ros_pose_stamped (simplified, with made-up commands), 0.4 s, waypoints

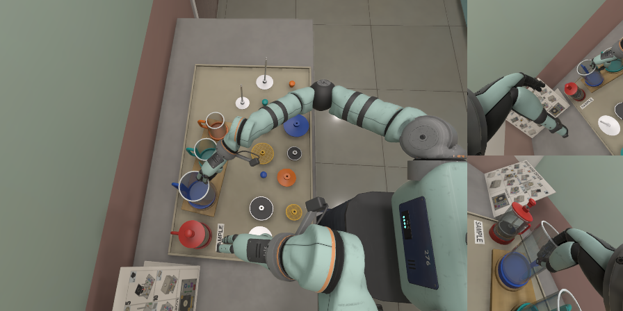R 609 -155 1031, 25 21 -95, 73 60 33, 0, tips 13 34 103, 18 45 104, 3 46 105. L 467 33 1310, 0 0 -100, -100 0 0, 81, tips 13 10 103, 18 -89 104, 3 -90 105. Base. Camera 462 37 1854, 8 -31 -95, -100 -7 -7
right_pose: {position: {x: 0.6090, y: -0.1549, z: 1.0314}, orientation: {x: 0.422, y: 0.891, z: 0.150, w: 0.069}}
right_gripper: {position: 0.0000}
right_thumb: {thumb_x: 0.0127, thumb_y: 0.0344, thumb_z: 0.1031}
right_index: {index_x: 0.0176, index_y: 0.0451, index_z: 0.1044}
right_middle: {middle_x: 0.0030, middle_y: 0.0464, middle_z: 0.1047}
left_pose: {position: {x: 0.4667, y: 0.0335, z: 1.3104}, orientation: {x: 0.707, y: -0.707, z: -0.001, w: 0.000}}
left_gripper: {position: 0.0806}
left_thumb: {thumb_x: 0.0127, thumb_y: 0.0103, thumb_z: 0.1033}
left_index: {index_x: 0.0178, index_y: -0.0890, index_z: 0.1043}
left_middle: {middle_x: 0.0034, middle_y: -0.0895, middle_z: 0.1052}
base: {forward: 0.0000, left: 0.0000, turn_left: 0.000}

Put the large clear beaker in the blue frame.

right_pose: {position: {x: 0.6130, y: -0.1547, z: 1.0254}, orientation: {x: 0.422, y: 0.891, z: 0.152, w: 0.069}}
right_thumb: {thumb_x: 0.0148, thumb_y: 0.0455, thumb_z: 0.0989}
right_index: {index_x: 0.0170, index_y: 0.0372, index_z: 0.1011}
right_middle: {middle_x: 0.0034, middle_y: 0.0426, middle_z: 0.1028}
left_pose: {position: {x: 0.4663, y: 0.0335, z: 1.3105}, orientation: {x: 0.707, y: -0.707, z: -0.002, w: 0.000}}
base: {forward: 0.0001, left: 0.0001, turn_left: 0.000}
